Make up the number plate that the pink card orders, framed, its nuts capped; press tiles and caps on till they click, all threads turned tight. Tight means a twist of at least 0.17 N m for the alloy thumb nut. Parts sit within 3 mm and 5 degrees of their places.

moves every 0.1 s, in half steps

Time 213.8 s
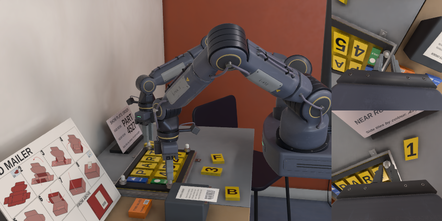C516 R476637618500600500552500585021e544549644 L496637533500600500510500400021e535529486

hold
hold
hold
hold
hold
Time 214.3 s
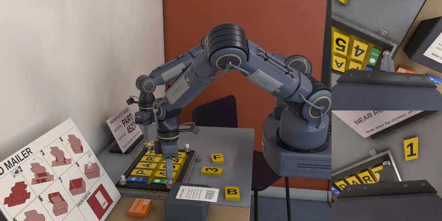C516 R476637618500600500552500585000e544549644 L496637533500600500510500400000e535529486

R503502501 L503502501
R503506501 L503504501
R503510501 L503508501
R500510500 L500512500
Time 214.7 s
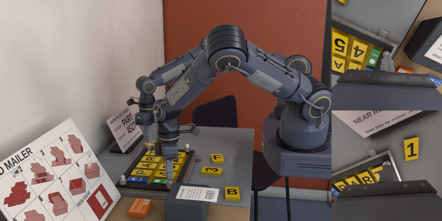C516 R476638618500600500552501585000e544550644 L496638533500600500510500400000e534529486

R503516501 L500514500
R503522501 L500520500
R503528501 L502526499
R503534501 L503530501
